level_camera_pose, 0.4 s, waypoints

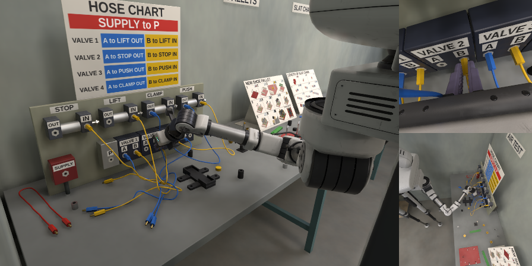R -150 413 908, -50 66 56, 75 0 67, 11. Base. Camera 504, 1 36 93, 100 -2 0
R463603477450566556575500567011 B500500500

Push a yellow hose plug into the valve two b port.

R463603477450566555575501567027
